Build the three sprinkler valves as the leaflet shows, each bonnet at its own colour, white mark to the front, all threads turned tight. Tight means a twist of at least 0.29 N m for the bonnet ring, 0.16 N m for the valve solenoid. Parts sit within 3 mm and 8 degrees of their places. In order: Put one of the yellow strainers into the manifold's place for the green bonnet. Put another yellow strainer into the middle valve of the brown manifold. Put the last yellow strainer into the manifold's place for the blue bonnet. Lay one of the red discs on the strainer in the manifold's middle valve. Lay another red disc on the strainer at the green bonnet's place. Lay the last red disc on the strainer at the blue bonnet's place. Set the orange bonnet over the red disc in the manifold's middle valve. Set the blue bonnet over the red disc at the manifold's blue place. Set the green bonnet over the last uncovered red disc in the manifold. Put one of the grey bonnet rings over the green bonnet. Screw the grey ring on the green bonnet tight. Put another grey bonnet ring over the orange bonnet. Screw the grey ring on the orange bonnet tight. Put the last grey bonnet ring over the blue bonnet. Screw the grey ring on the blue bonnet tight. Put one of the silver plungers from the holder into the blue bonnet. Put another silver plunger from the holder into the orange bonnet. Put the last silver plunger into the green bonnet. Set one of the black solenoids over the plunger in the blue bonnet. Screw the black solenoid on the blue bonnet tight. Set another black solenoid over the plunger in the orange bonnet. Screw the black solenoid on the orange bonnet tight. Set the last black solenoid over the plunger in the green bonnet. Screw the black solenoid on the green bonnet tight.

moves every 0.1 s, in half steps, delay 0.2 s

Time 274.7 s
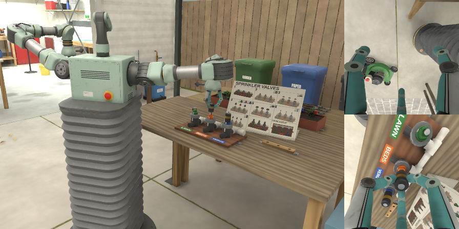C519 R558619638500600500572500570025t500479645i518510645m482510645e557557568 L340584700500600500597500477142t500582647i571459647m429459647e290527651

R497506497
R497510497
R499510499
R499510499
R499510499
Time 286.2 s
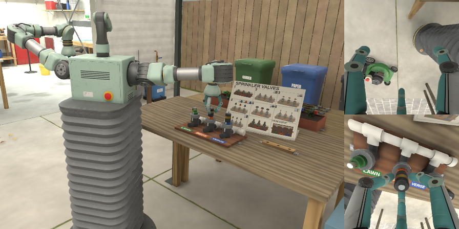C519 R558626638500600500574500433038t500473646i523514647m477514647e557559568 L340584700500600500597500477142t500582647i571459647m429459647e290527651

R499498499500344500500
R499498499500348500500
R499496499500366500500e501500504
R499496499500392500500t500504500i496498500m503498500
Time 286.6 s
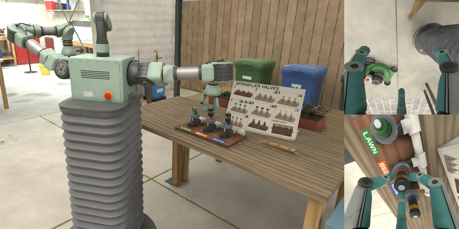C519 R558626638500600500599500516038t500473646i523514647m477514647e557558568 L340584700500600500597500477142t500582647i571459647m429459647e290527651

R499498499500428500500i496497500m504498500
R499498499500456500500t500505500i496497500m504498500
Rt500505500i496497500m504497500
Rt500499500i496497500m504497500
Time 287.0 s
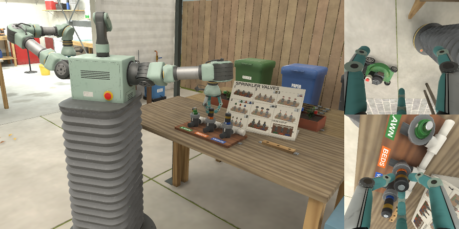C519 R558626638500600500572500569032t500476646i521512647m479512647e557558568 L340584700500600500597500477142t500582647i571459647m429459647e290527651

Rt500505498i494496497m507496497
Rt500514493i483490490m518490490
Rt500523488i473485482m527485482
Rt500524487i472484480m529484480
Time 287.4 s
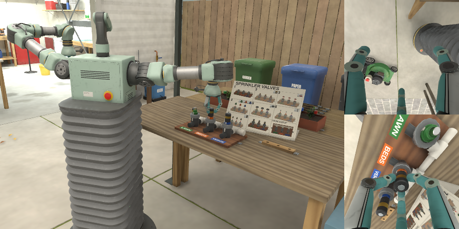C519 R558626638500600500568500573028t500477646i518510647m481511647e557558568 L340584700500600500597500477142t500582647i571459647m429459647e290527651

Ri473485481m528484481
R499494496500508500500
R500494497500548500500
R500494497500594500500m527483481
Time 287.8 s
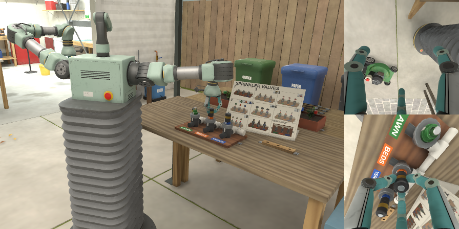C519 R558627638500600500569500573025t500479645i517510646m482511646e557558568 L341584700500600500597500477142t500582647i571459647m429459647e290527651

R499494499501632499500
R499494499501646499500t500520490i475487484m524484484
R497494497501650499500t500517493i479489488m520486488
R497494497500650500500t500518492i478488487m521485487e501512501
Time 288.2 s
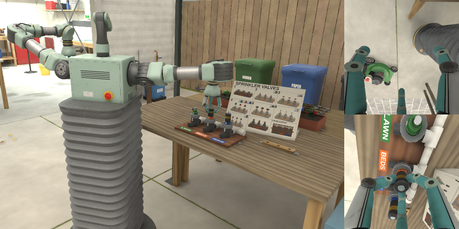C519 R558627638500600500596500529025t500479645i517509646m483511646e557558568 L341584700500600500597500477142t500582647i571459647m429459647e290527651

R497494497500650500500t500519490i476487485m523485485
R497496497500652500500t500521490i475486484m524484484
R497496497500652500500
R497496497500652500500t500522489i474486483m525483483
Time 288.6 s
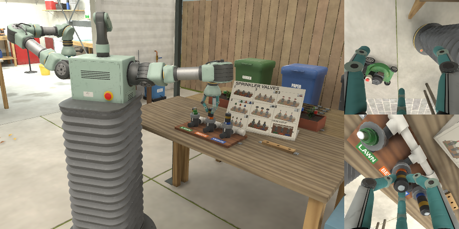C519 R558627638500600500584500446025t500479646i517509646m482511646e557560568 L341584700500600500597500477142t500582647i571459647m429459647e290527651

R497494497500650500500t500523488i472485481m526482481e503514503
R497494500499650499500
R497494500499650499500
R497496500499652499500
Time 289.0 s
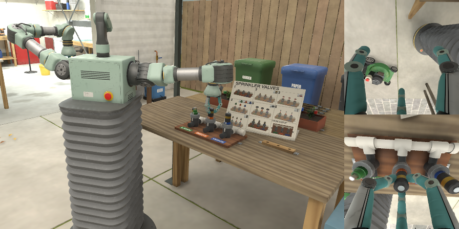C519 R558627638500600500513500401025t500479646i517509646m482511646e557561567 L341584700500600500597500477142t500582647i571459647m429459647e290527651

R497494497500652500500
R499494499500652500500
R499494499500650500500
R497494500499650499500
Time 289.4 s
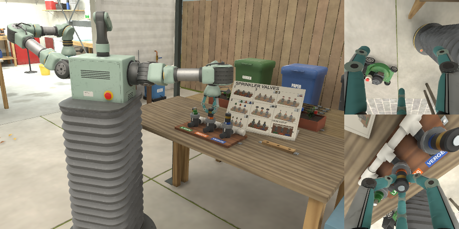C519 R558627638500600500432500427025t500479646i517510646m482511646e558562567 L341584700500600500597500477142t500582647i571459647m429459647e290527651

R497494500499652499500e503512503
R497494500499652499500
R499494499500652500500
R499494499500642500500t500517491i478488487m520485487
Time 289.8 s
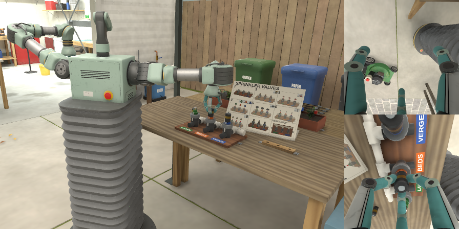C519 R558627638500600500400500504025t500479646i517510646m482511646e558563568 L341584700500600500597500477142t500582647i571459647m429459647e290527651

R499494499500598500500t500506498i492496497m507495497
R499494499500538500500t500499500i501500500m499500500
R499496499500460500500t500498500i502501500m498501500
R499496499500400500500t500497500i502502500m497501500
